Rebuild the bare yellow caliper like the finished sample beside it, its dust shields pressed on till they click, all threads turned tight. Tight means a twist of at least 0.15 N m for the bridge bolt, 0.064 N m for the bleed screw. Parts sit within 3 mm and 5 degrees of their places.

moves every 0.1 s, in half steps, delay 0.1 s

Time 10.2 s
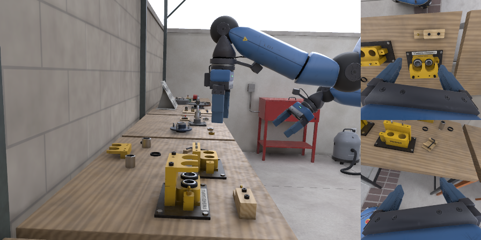C509 R604551566426567505482474595094e711509515 L528527458500600500473500404094e602493441

hold
B501498502
B505494508
B511487515
B517480523
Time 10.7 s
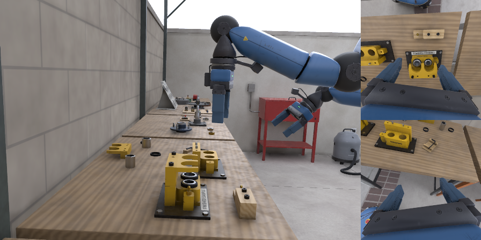C509 R602551566426567504481473594094e710509516 L528527457500600500474500403094e602493442

B521474530
B526470536
B530466541
B533462546
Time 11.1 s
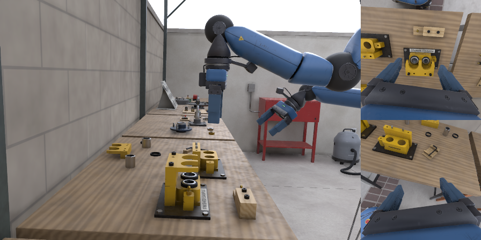C509 R587551572426567496472474592094e700509530 L523527456500600500484500401094e600493446

B535460549
B537458551
B538457553
B538457554
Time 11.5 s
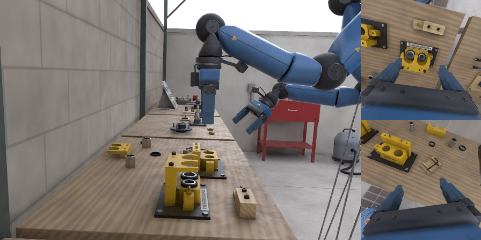C509 R562551576427567485458474587094e681509552 L517527451500600500499500400094e594493454

B537457553
B536459550
B534462546
B531465543
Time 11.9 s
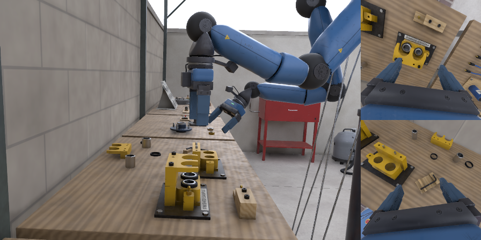C509 R536552576431567473444474579094e658509571 L512527446500600500515500401094e587493461

B526469538
B522474532
B517479525
B512485518
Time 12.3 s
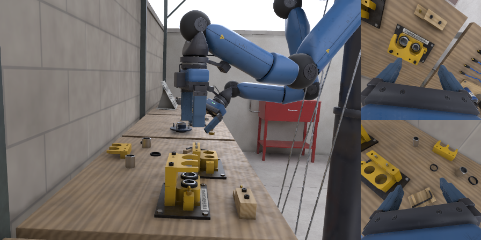C509 R518552574434567466436474572094e638509583 L508527442500600500526500403094e582493465

B507491511
hold
hold
hold
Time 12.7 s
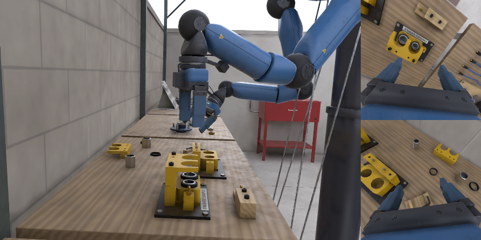C509 R514552573435567464434474570094e632509586 L508527441500600500528500404094e580493466

hold
hold
hold
L512514509499480506500
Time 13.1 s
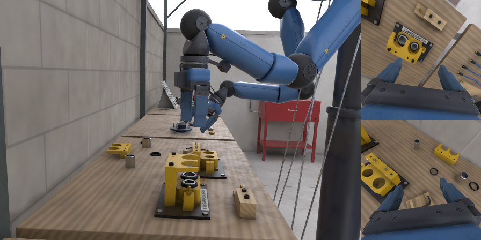C509 R514551572435567464434474570094e632509586 L508527440500600500528500404094e580493466

L531528516498458510460
L547542524498440514460
L557550529499426518460
L564554533504420516500
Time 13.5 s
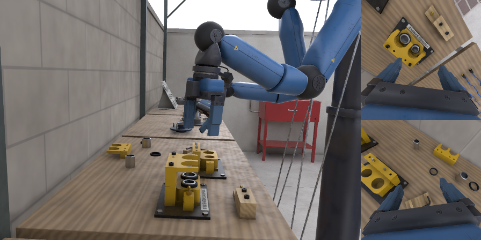C509 R514552572435567464434474570094e632509586 L515535444492600497560503420094e589500470

L564556533507418512460
L563558535509418506460
L563560535512418501462
L564560533514420495500
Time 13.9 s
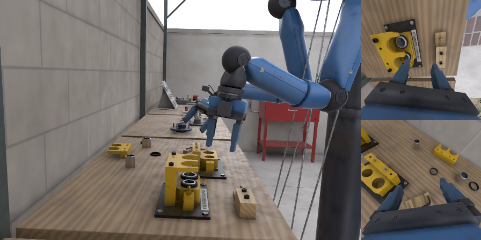C509 R514551573435567464434474570094e632509586 L530547452487599495595511471054e609510477

L564562531513420489500
L557562529510422486500
L545562524508432485500
L530556514505458489500
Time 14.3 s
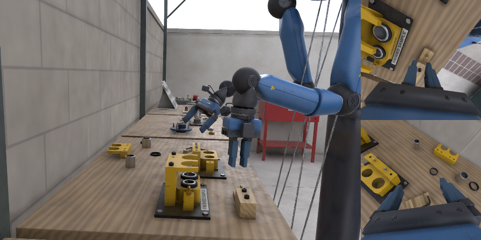C509 R514551572435567464434474570094e632509586 L543561459497600499595504530023e620512481

L513544505501482496500
L504524501
L500508500500500500500
hold
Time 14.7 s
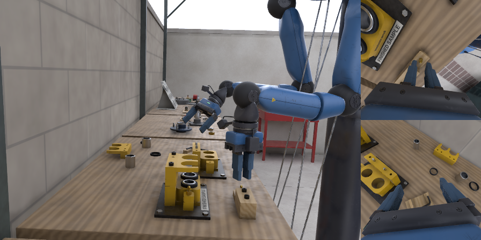C509 R514551572435567464434474570094e632509586 L545569460500600499590500543023e623513482

hold
hold
hold
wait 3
L502520499500498500500
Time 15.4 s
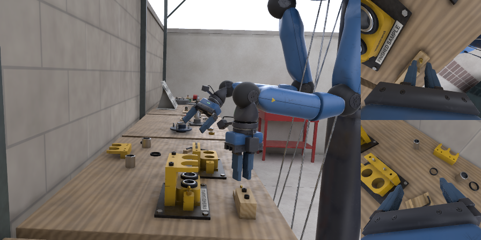C509 R514551572435567464434474570094e632509586 L545569460500600500590500543023e622513482

L503540497502494500500
L500544498
L500538500
L500522500
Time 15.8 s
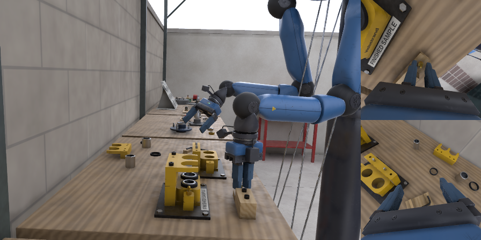C509 R514551573435567464434474570094e632509586 L546577460500600501589500545023e622513482

hold
hold
L500500500500500500485
hold
hold
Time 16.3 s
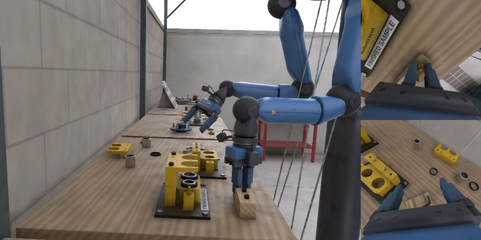C509 R514551573435567464434474570094e632509586 L546579460500600500589500545023e622513482

L500498500
hold
hold
hold
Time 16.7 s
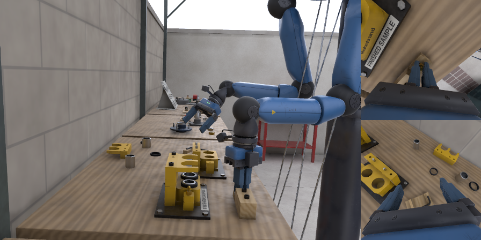C509 R514551573435567464434474570094e632509586 L546579460500600500589500545011e622513482

hold
L500486500
L500470500
L500466500
L499466506
L493460527500494500500
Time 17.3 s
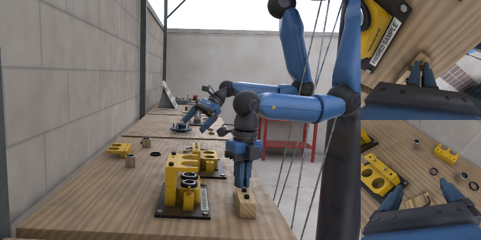C509 R514551572435567464434474570094e632509586 L546574460500600500589500545011e622513482

L483456549498486500500
L475466574498478500500
L469476591500472500500
L467486597502468500500
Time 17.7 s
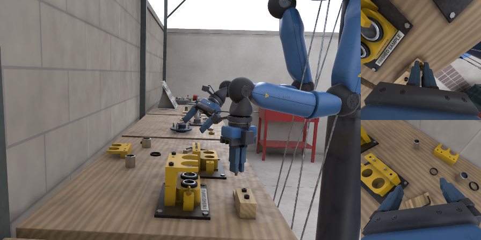C509 R514551572435567464434474570094e632509586 L542565470500600499584500554011e621513483

L467494599502468500500
L467498599500468500500
L467500599500466500500
L468500595502466500500
